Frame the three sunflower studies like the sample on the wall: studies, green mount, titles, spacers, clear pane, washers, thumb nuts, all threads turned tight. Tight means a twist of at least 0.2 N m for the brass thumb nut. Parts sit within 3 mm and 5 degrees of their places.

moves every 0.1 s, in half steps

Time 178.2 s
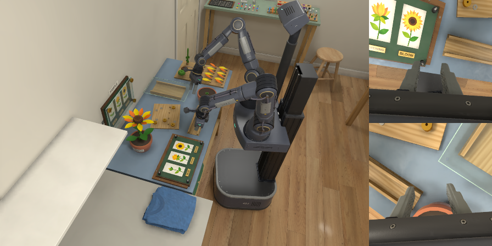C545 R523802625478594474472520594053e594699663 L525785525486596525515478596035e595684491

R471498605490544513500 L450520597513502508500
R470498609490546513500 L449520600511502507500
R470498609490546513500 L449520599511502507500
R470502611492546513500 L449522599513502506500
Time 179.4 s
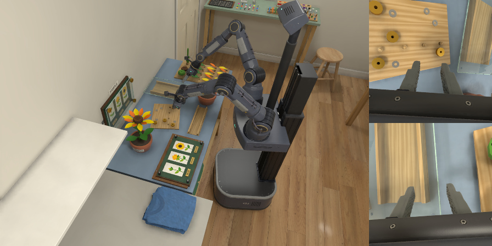C545 R510815670447584488530531590053e596710676 L492799587477585548522457587035e556704518

L450520595513500506500
R500498498 L448520594511500505500
L450520595511500505500
L450520597513500506500
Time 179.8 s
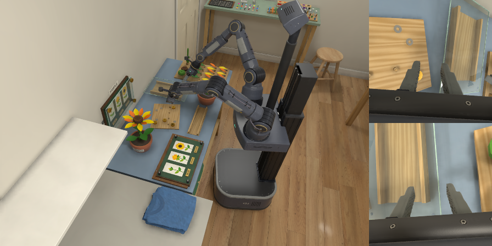C545 R510815670447584488529531590053e596710676 L481804608474579555524450583035e548717530

L450522595513500506500
L451528589511500505500
L456534579509500505500
L471540555508500503500
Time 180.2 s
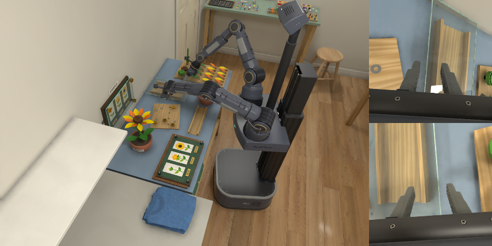C545 R510815670447584488530531590053e596710676 L471810627472574561525444579035e543736544

L484540528
L493526505
L498508498502498502500
hold
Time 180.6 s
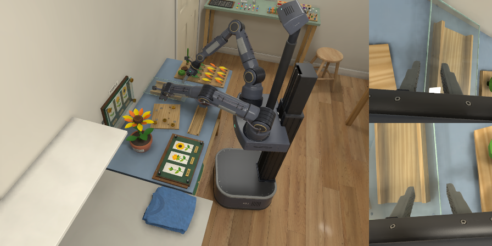C545 R510815670447584488529531590053e596710676 L469816631471573562525443578035e542744547

L502496498
L500496498
R502498498
R502498496
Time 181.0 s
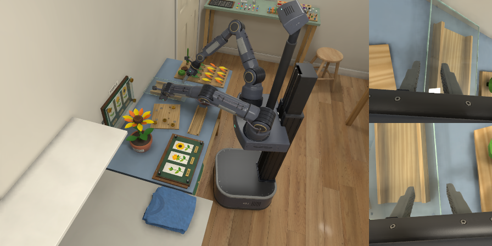C545 R510815670447584488529531590053e596710676 L469816631471572563525443578035e542744547

R503498494
hold
hold
hold
R492514497 L499508508500502500500
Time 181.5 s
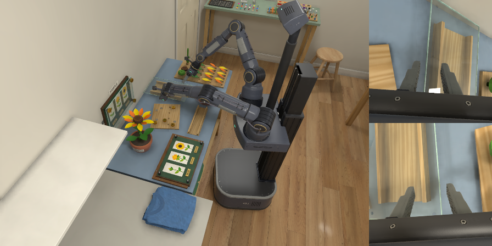C545 R510815670447584488529531590053e596710676 L469816631471572563525443578035e542744547

R484528496500500500495 L498518516
R481532494 L495524522
R487524494 L494518517500500500495
R495512495 L496516514
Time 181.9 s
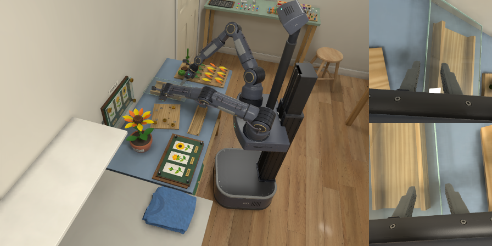C545 R507821669447584488529531590049e591714677 L468820634472573563526443578035e542752552

R498502498502502500496 L497510510
L500506504
R502498498500500500500 L502500498500500500496
hold
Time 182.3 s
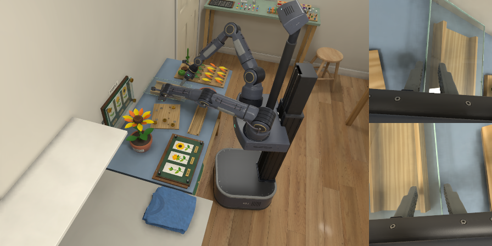C545 R506822669447584489530531590044e590714676 L467822636472573563526443578026e543756554

R502498498500500500495 L502496498500500500495
L502498498
R502498498500500500495 L502498498502500500495
hold
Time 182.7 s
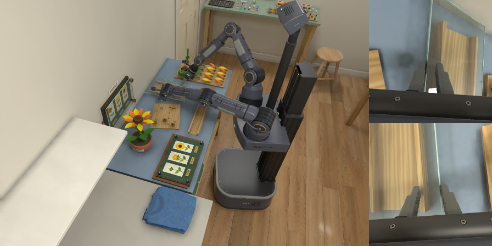C545 R506822669447584489530531590034e590714676 L467822636472573563526443578017e543756554

R502496496500500502495 L504496499500500502495
hold
R500496496500498500495 L504498499500500500500
hold
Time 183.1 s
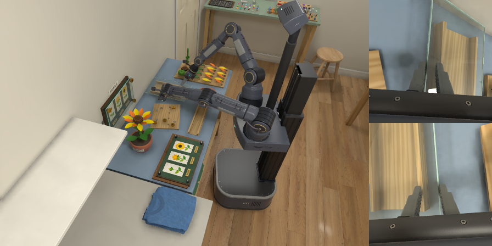C545 R507822669447584489530531590028e591714677 L467822636471572563526443578016e543755553

R499498496502500500495
R499498496502500502500
R499498496500498502495
hold
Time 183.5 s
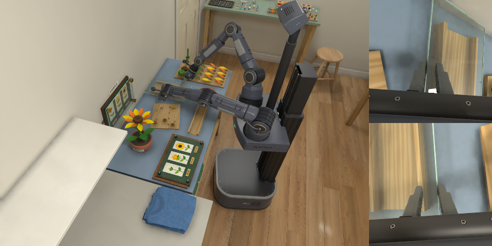C545 R507822669447584489530531590026e591714677 L466822636471572563526443578016e543756553

hold
R499498494502500500500
R499498494502500500505
hold
